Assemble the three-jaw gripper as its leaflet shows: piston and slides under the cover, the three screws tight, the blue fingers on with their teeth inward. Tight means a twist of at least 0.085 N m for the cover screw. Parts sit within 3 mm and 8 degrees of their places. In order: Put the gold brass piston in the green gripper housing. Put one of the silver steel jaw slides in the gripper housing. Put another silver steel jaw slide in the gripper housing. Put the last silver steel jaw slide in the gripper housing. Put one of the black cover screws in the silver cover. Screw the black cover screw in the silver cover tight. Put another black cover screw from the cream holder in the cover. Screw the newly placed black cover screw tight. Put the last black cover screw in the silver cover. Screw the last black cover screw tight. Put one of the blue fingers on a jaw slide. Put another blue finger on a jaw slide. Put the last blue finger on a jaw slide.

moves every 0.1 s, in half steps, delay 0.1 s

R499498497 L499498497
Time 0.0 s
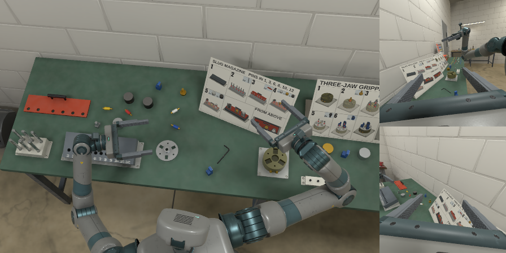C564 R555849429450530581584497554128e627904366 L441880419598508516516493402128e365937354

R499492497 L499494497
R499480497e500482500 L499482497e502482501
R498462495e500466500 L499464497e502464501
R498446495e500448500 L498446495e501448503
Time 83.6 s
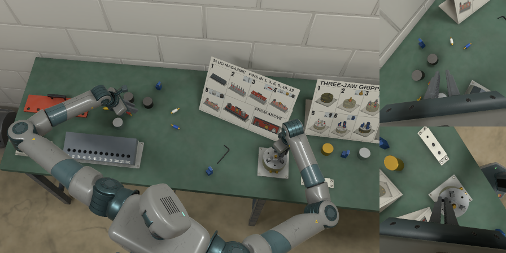C564 R582941421501600500419500441009e602890340 L413933478536591522553500415019e324855411

hold
hold
R501498498500500500500
hold
hold
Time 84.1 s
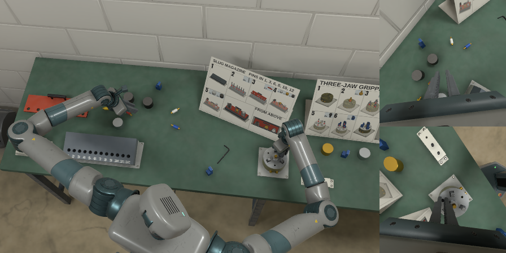C564 R582941421501600499418500442009e602890340 L413933478536591522553500415019e324855411

hold
R501498498500500500500
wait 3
R501498498502492501515
R501500498502452501506e515470499
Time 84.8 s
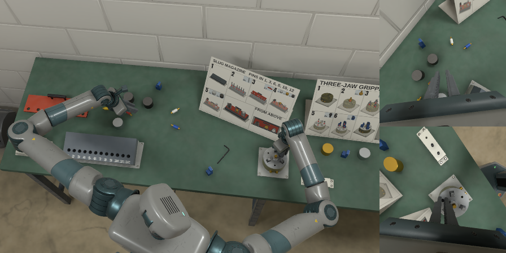C564 R582941421501600499419500441016e602890340 L413933478536591522553500415019e324854411

R501500498502408501500
R501500496499378502500
R501498498499370502500
R501498498499368502500
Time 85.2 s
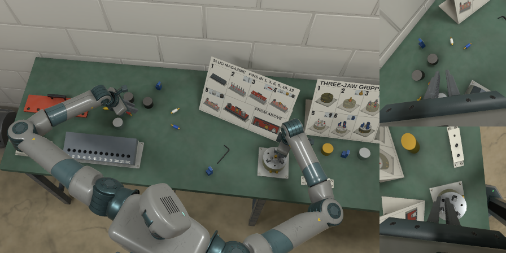C564 R582941421501600500471500404015e605883340 L413933478536591522553500415019e324854411

R501498498500368500500
R501498496500366500500
R501498496500366500500
R501498496499368502500
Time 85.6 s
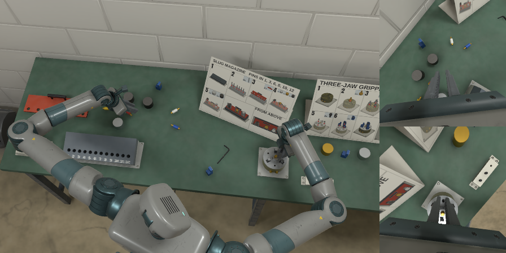C564 R582941421501600500551499414015e607879340 L413933478536591522553500415019e324854411

R501498498499368502500
R501498496499368502500
R501498496500366500500
R501498496500366500500
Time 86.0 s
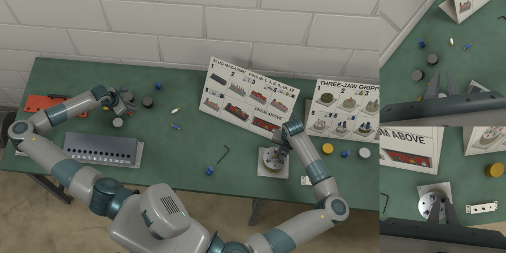C564 R582941421501600500598499478015e608875340 L413933478536591522553500415019e324854411

R501498496500368500500
R501498498499368502500
R499498497499368502500
R501498498499366502500
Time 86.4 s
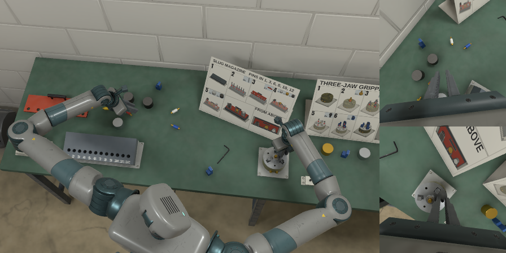C564 R582941421501600500582500557015e609872340 L413933478536591522553500415019e324854411

R501498498500366500500
R501498496500368500500
R499498496498368499500
R501498496500368500500
